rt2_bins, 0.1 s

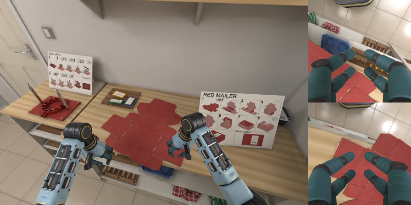R 437 -158 97, 2 19 -98, 8 98 19, 16, tips 19 -16 131, 19 16 131, -19 16 131, -19 -16 131. L 451 175 90, -1 -17 -99, 5 98 -17, 16, tips 19 16 131, 19 -16 131, -19 -16 131, -19 16 131. Base. Head -8 42. Camera 136 -11 705, 73 -10 -67, -14 -99 0

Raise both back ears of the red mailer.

0 128 128 128 128 128 128 219 128 128 128 128 128 128 128 128 128 128 128 128 128 128 128 128 128 128 218 128 128 128 128 128 128 128 128 128 128 128 128 128 128 128 128 128
